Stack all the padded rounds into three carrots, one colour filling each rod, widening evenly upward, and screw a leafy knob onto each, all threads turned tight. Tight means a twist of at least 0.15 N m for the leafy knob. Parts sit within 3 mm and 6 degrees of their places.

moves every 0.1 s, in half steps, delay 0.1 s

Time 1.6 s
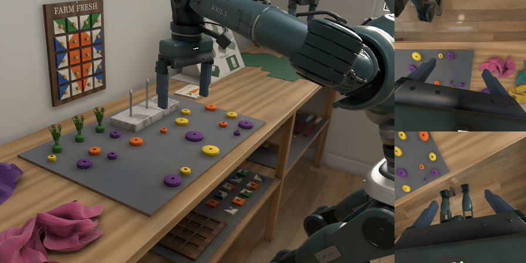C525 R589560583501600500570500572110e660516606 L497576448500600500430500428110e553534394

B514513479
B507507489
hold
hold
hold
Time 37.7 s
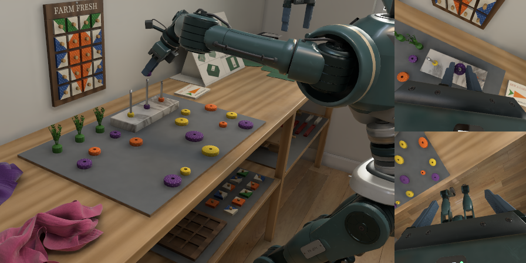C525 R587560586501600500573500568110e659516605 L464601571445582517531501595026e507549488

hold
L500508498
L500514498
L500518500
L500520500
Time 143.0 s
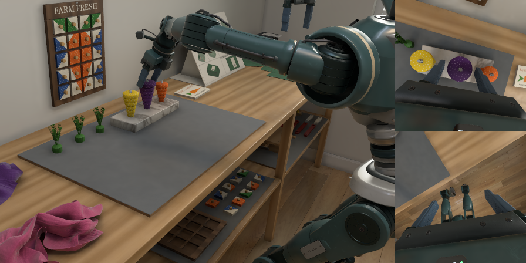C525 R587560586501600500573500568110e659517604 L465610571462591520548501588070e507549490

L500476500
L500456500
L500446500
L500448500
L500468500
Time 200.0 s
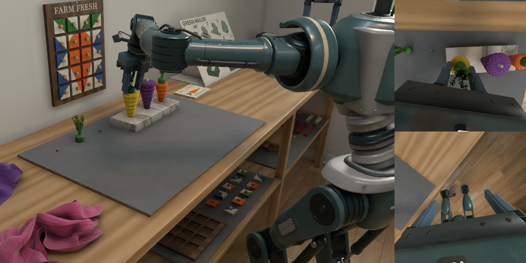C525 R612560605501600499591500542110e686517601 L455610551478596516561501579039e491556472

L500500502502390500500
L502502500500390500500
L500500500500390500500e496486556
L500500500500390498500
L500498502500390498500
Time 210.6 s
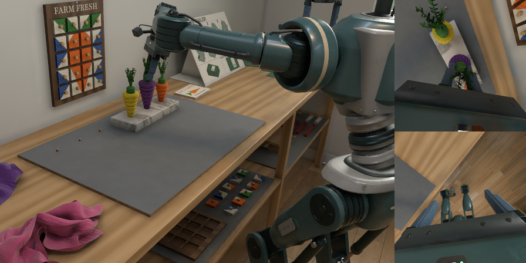C525 R612560605501600499591500542110e686517601 L466606571474596492472500596026e490552503

L500504500502620500500
L500504502502620500500
L500504502500622500500
L500504502500618500500
L500504502502614500500e500502476
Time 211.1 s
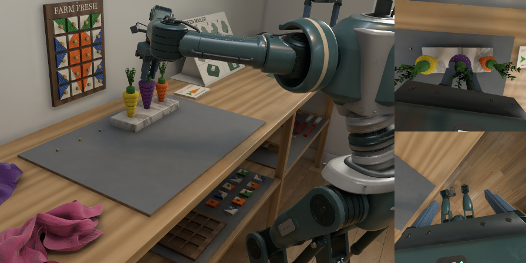C525 R612560605501600500591500542110e685517601 L466606571481596519573501569026e489554488

L500504502500614500500
L500504502500610500500
L500504502500612500500
L500504502500614500500
L500504502500618500500
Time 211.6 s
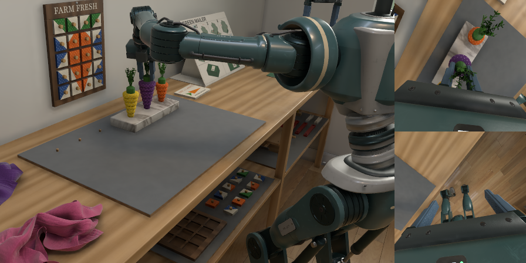C525 R612560605501600500591500542110e686517601 L466606571507596526596500473026e489555486

L500504502500618500500
L500504502500620500500e507498570
L500504502500620500500
L500504502500620502500
L502506502500620502500
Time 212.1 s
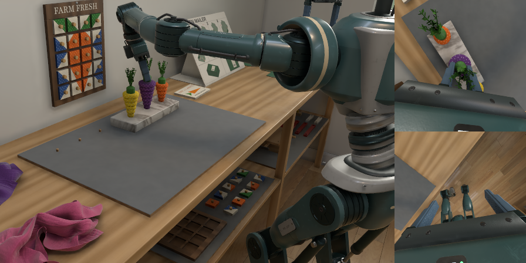C525 R612560605501600500591500542110e686517601 L466606571527596505520499402026e490555503

L502506502500620500500
L502506502500620500500
L502504502500588500500
L500504502500542500500
hold
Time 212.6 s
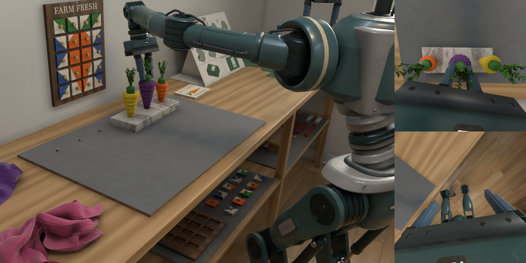C525 R612560605501600500591500542110e686517601 L466606571520596481433500426026e494554518

hold
L502504502502500500513
hold
hold
hold
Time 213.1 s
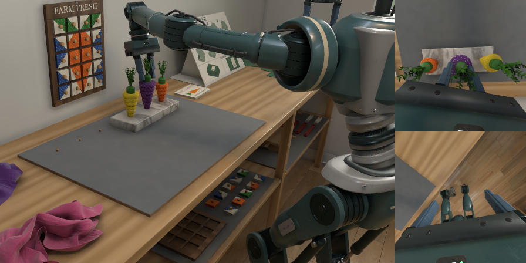C525 R612560605501600499591500542110e686517601 L466606571520596481431500427039e494555518

L498500500
L498500500500470500500e498496494
L500500500500422500500
L500498498500390500500
L500500498500382500500
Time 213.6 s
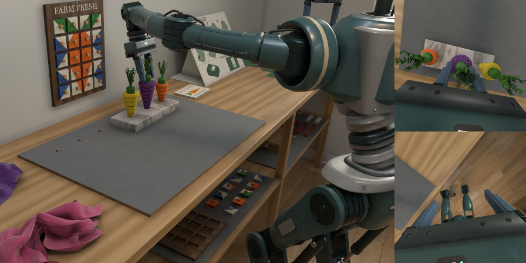C525 R612560605501600499591500542110e686517601 L466606571525596490462500407039e493554515

L500500500500380500500
L500498500500380498500e487496425
L500498500500382498500
L500498500500382498500
L500500500500382500500
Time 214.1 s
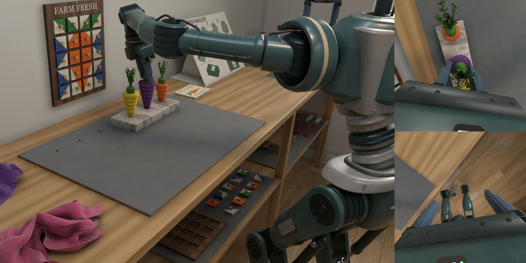C525 R612560605501600499591500542110e686517601 L466606571520596517566500425039e489555497

L500500500500384500500
L500500500500386498500
L500498500502386498500
L500498500500386500500
L500500500500386500500e500490506
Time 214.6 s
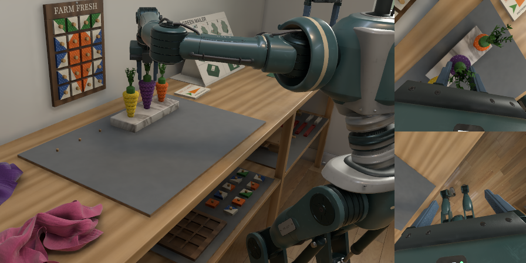C525 R612560605501600499591500542110e686517601 L466606571494596526598500521039e489555485

L500500500500386498500
L500500500500382498500
L500500500500382500500
L500500500500380500500e504486552
L500500500500380500500
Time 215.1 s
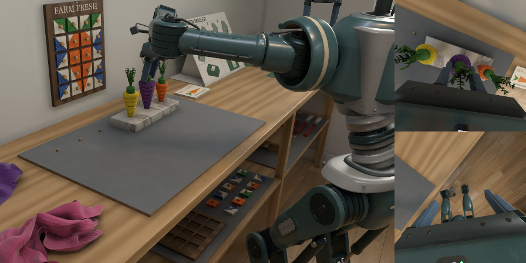C525 R612560605501600499591500542110e686516601 L466606571474596507528500596039e489553491

L500498500500382500500
L500500500500380498500
L500500500500380500500
L500500500500382500500
L500500500500382500500
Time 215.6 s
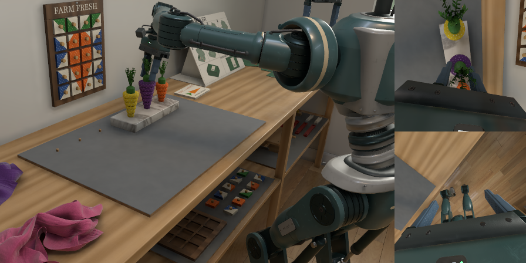C525 R612560605501600500591500542110e686517601 L466606571482596479426500568039e491552508

L500500500500400500461
L500500502500444500500
hold
hold
L500500500500520502500
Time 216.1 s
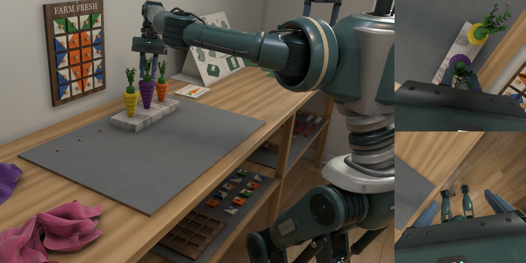C525 R612560605501600500591500542110e686517601 L466605571496596473401500516027e494553516

L500500500500564502500e492490476
L500500500500602502500
L500500500502616502500
L500500500502616502500
L500500500502618502500
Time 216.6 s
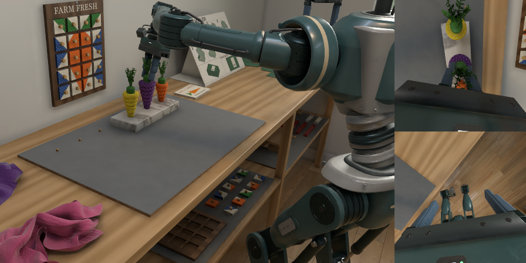C525 R612560605501600499591500542110e686516601 L466606571479596483440501580026e491552508

L500500500502618500500
L498500500502618500500e493500432
L498500500502618500500
L498500502502618500500
L500500502502618500500
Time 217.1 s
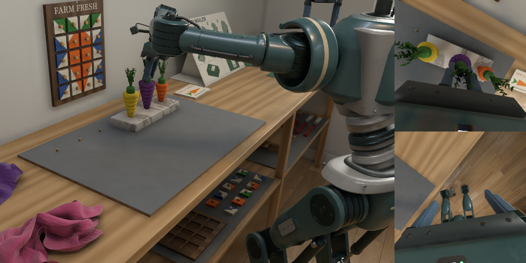C525 R612560605501600499591500542110e686517601 L466606571475596511543501590026e489552492

L500500502502616500500
L500500502502614500500
L500500502502612500500
L500500502500614500500e501498508
L500500502500614500500
